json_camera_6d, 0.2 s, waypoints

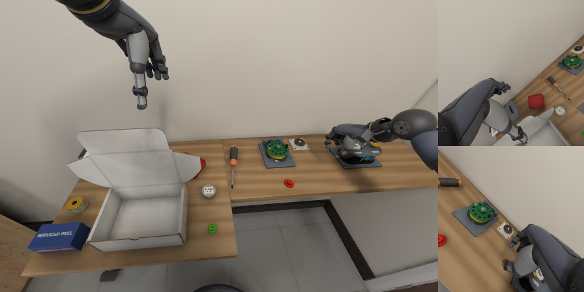R 402 14 603, -1 68 73, -29 -70 65, 16, tips 15 25 124, 15 68 125, 7 44 74, -10 41 66, -21 39 59. L -124 -113 323, 0 72 70, -6 69 -72, 96, tips 15 12 123, 21 -106 124, 4 -106 125, -13 -107 122, -28 -104 102. Base. Camera 538, 0 -72 -70
{"right": {"position": [0.402, 0.014, 0.603], "rotation": [-0.958, 0.202, -0.205, -0.288, -0.700, 0.653], "gripper": 0.016, "thumb": [0.015, 0.025, 0.124], "index": [0.015, 0.068, 0.125], "middle": [0.007, 0.044, 0.074], "ring": [-0.010, 0.041, 0.066], "little": [-0.021, 0.039, 0.059]}, "left": {"position": [-0.124, -0.113, 0.323], "rotation": [0.998, 0.040, -0.042, -0.057, 0.694, -0.718], "gripper": 0.096, "thumb": [0.015, 0.012, 0.123], "index": [0.021, -0.106, 0.124], "middle": [0.004, -0.106, 0.125], "ring": [-0.013, -0.107, 0.122], "little": [-0.028, -0.104, 0.102]}, "base": [0.000, 0.000, 0.000]}

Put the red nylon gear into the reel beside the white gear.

{"right": {"position": [0.354, 0.044, 0.602], "rotation": [-0.951, 0.211, -0.225, -0.308, -0.697, 0.647], "gripper": 0.016, "thumb": [0.015, 0.026, 0.124], "index": [0.015, 0.068, 0.125], "middle": [0.007, 0.044, 0.073], "ring": [-0.010, 0.041, 0.065], "little": [-0.021, 0.038, 0.059]}, "left": {"position": [-0.124, -0.113, 0.323], "rotation": [0.998, 0.040, -0.042, -0.057, 0.695, -0.717], "gripper": 0.096, "thumb": [0.015, 0.012, 0.123], "index": [0.021, -0.106, 0.124], "middle": [0.004, -0.106, 0.125], "ring": [-0.013, -0.107, 0.122], "little": [-0.028, -0.104, 0.102]}, "base": [0.000, 0.000, 0.000]}
